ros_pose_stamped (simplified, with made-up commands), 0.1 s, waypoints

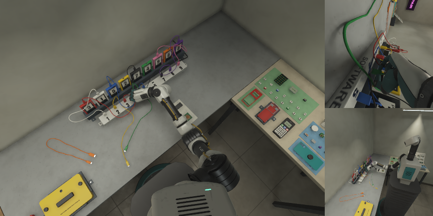R 628 -211 61, 85 6 -52, -6 100 2, 5, tips 17 32 106, 18 60 109, 7 45 63, -11 43 56, -22 41 51. Base. Camera 98 -5 1143, 29 -24 -93, -63 -78 1
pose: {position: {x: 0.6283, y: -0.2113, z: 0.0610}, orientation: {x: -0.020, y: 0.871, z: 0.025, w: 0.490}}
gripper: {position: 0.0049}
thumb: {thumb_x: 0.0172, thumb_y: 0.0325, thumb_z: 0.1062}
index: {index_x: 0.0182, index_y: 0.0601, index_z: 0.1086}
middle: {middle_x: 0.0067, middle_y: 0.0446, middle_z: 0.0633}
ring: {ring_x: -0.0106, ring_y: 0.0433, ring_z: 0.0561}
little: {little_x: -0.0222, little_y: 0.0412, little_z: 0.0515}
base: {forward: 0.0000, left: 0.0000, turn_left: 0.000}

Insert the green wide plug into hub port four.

pose: {position: {x: 0.6275, y: -0.2122, z: 0.0568}, orientation: {x: -0.015, y: 0.871, z: 0.035, w: 0.491}}
gripper: {position: 0.0000}
thumb: {thumb_x: 0.0211, thumb_y: 0.0574, thumb_z: 0.0904}
index: {index_x: 0.0239, index_y: 0.0350, index_z: 0.0907}
middle: {middle_x: 0.0067, middle_y: 0.0446, middle_z: 0.0642}
ring: {ring_x: -0.0106, ring_y: 0.0423, ring_z: 0.0571}
little: {little_x: -0.0211, little_y: 0.0422, little_z: 0.0505}
base: {forward: -0.0001, left: -0.0005, turn_left: 0.000}
